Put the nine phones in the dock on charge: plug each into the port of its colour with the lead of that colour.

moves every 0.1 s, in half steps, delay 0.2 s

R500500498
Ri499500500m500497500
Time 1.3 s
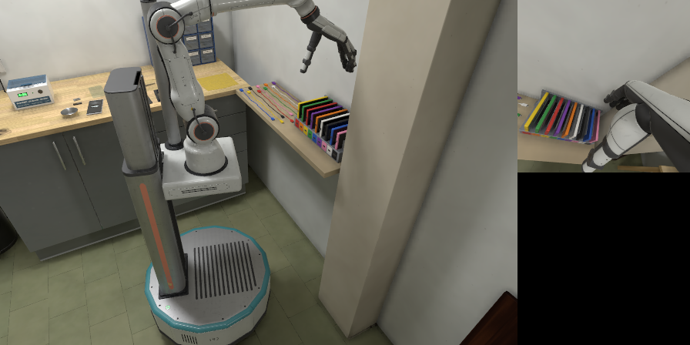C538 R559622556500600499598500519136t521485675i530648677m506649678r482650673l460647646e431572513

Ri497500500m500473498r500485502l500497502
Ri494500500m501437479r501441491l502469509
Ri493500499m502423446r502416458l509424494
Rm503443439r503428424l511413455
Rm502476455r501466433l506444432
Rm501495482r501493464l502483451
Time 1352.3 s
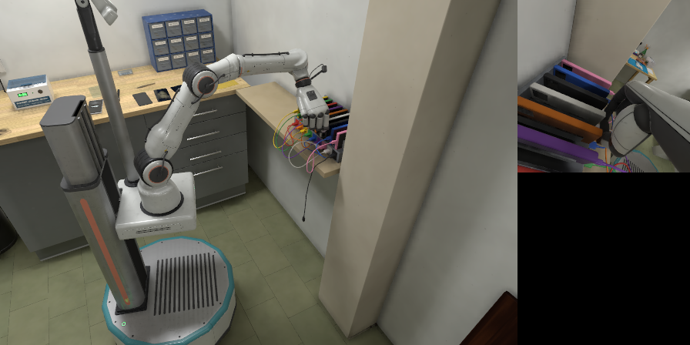C538 R560690556513599506534501406000t524559653i527573654m509564589r485561579l469560572e448623527

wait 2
R496498496
R494494497
R490486495t503511494i502492495m500498504r500499502l501498503
R483478491t502503498i500500499m500499505r501496508l502496505
R473474486500500498500t501491501i498511502m500500511r501495509l501498508
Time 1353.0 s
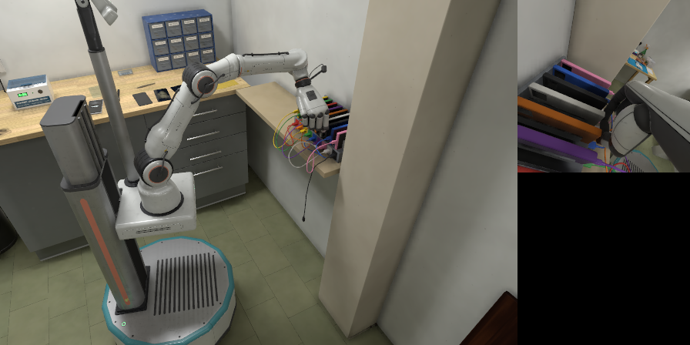C538 R559690556513599505534501406000t524558654i527573655m509564589r485561579l469560572e448622527

R464472481498498494500t500485501i496516502m500501511r500498510l500498506
R454474474495496490500t500487501m500499505l500499503
R449478470493496489500m499500503r500501505l500500502
R454484474493496489500m499500503l501500502
R468488483495496492500l501500502
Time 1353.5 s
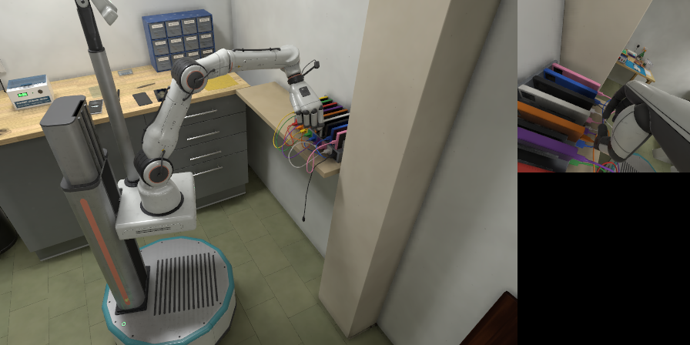C538 R552684552517598504536498407008t524546655i525587656m509563601r486557591l469556581e439615522

R485494491m500500503l501500502
Rm500499502l500500502
R498500498
hold
hold
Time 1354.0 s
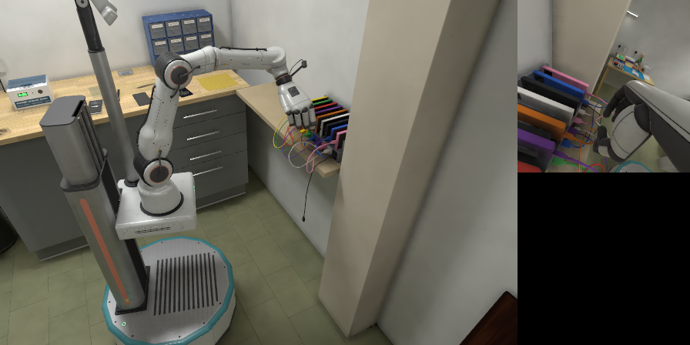C538 R546681548523597502538493408011t524544655i525590657m509562604r486557594l470556583e429610517

R498498496
R489498489
R476500478
R457502461
R442506451
R439510447
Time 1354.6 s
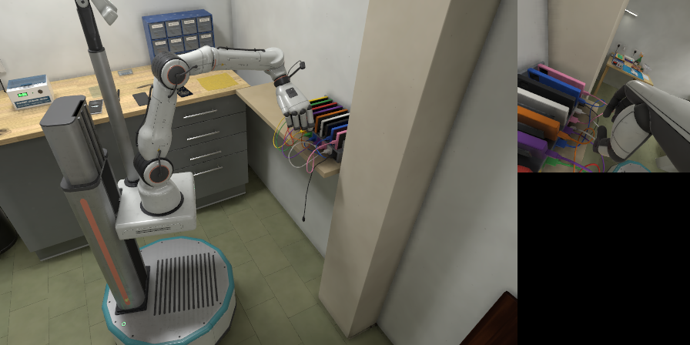C538 R542682545523597502538493408011t524544655i525590657m509561605r486557594l469556584e427609516

R445520446
R458530453500500500500
R469538460
R482532473
R489520483
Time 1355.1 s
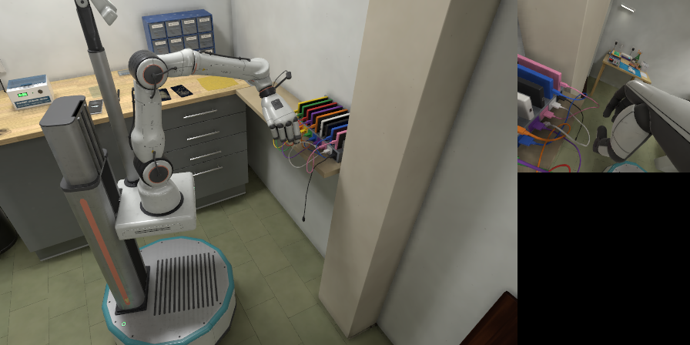C538 R529688531524597502538493408011t524544655i525590657m509561605r486557594l469556584e413604506

R493508493
R498502496
hold
hold
hold
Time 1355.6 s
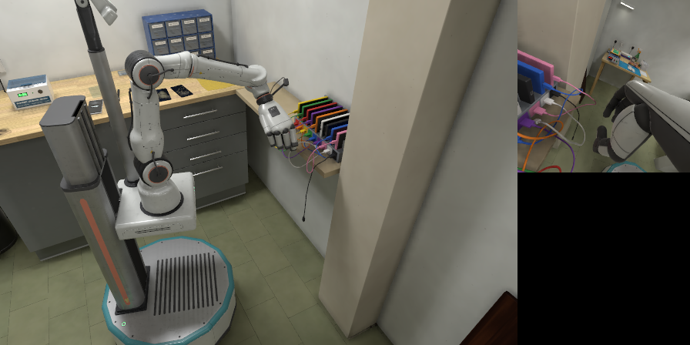C538 R527692528524597502538493408011t524544655i525590657m509561605r486557594l469556584e411604504

R503500508500500498500t500499500i500501500
R510504519502500496500
R517508535502498494500
R522510544503496492500
R522514550503496492500i500499500
R522514550505496492500
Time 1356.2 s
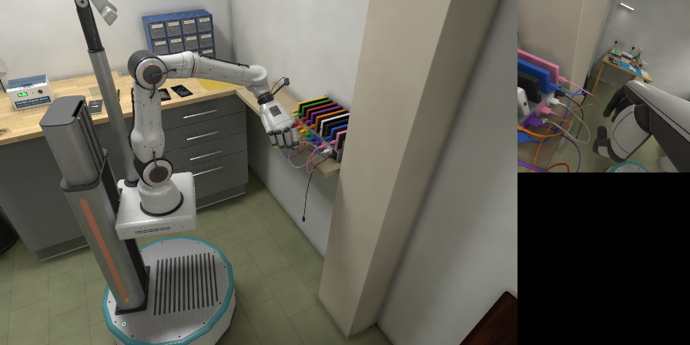C538 R529693533526597503538492408012t524543655i525591657m509562605r486557594l469556584e413605506

R519520539503498492500
R514524523503498494500
R509528513
R504528506
R502522502
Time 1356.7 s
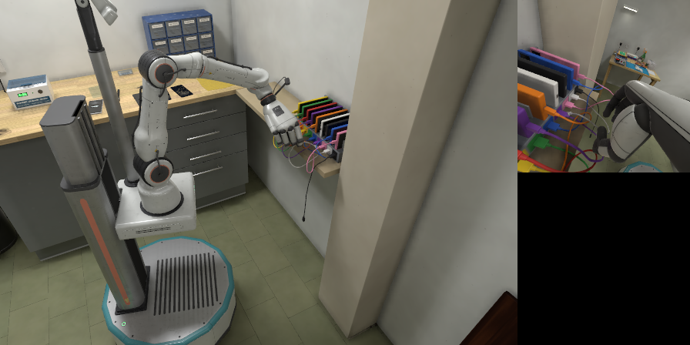C538 R535698545532594506540492409012t524543655i525591657m509562605r486557594l469556584e419606511

R500514498
R500506498
hold
hold
hold
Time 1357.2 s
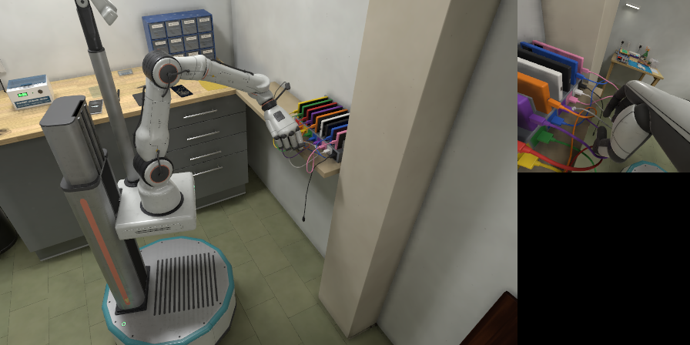C538 R536704546533594507541493409012t524543655i525591657m509562605r486557594l469556584e422607513

hold
Rt500505500i500495500
R498500498
Ri500495500
Rt500503500i501494500
Ri501494500
Rt500502500i501494500
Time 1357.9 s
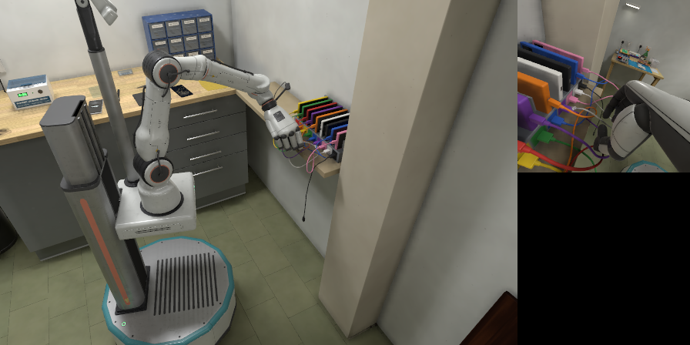C538 R536704546533594507541493409005t524547655i525587657m509561605r486557594l469556584e421607513

Rt500503500i500494500
Rt500504500i500494500
Rt500504499i500494499
Rt500504500i501495499
Rt500504500i501496499
